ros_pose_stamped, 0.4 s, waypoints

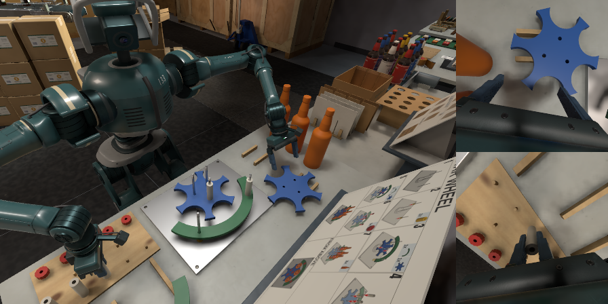R 340 -362 57, 0 0 -100, 89 -46 0, 20. L 490 341 63, 41 -4 -91, -26 -96 -7, 110. Base. Camera 765 -373 724, -48 59 -65, 76 65 3
right_pose: {position: {x: 0.3397, y: -0.3624, z: 0.0568}, orientation: {x: 0.855, y: 0.519, z: 0.000, w: 0.002}}
right_gripper: {position: 0.0199}
left_pose: {position: {x: 0.4902, y: 0.3408, z: 0.0629}, orientation: {x: -0.968, y: 0.134, z: -0.212, w: 0.008}}
left_gripper: {position: 0.1100}
base: {forward: 0.0000, left: 0.0000, turn_left: 0.000}

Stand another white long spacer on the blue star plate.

right_pose: {position: {x: 0.3389, y: -0.2439, z: 0.1362}, orientation: {x: 0.822, y: 0.569, z: -0.001, w: -0.001}}
right_gripper: {position: 0.0000}
left_pose: {position: {x: 0.4901, y: 0.3410, z: 0.0630}, orientation: {x: -0.968, y: 0.134, z: -0.212, w: 0.008}}
